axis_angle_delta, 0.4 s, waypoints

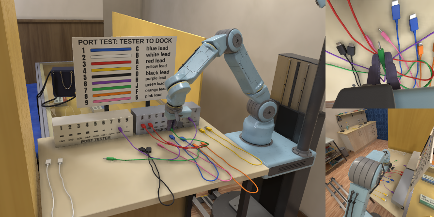R 580 38 91, 1 -20 -98, -100 -2 0, 9. Base. Camera 1057 973 599, -39 -84 -38, -91 41 5

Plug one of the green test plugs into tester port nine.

position: 14.0 -6.9 -1.6; rotation: -0.07 -0.43 -0.90 1.5; gripper: 0.0
base: 0.0 0.0 0.0
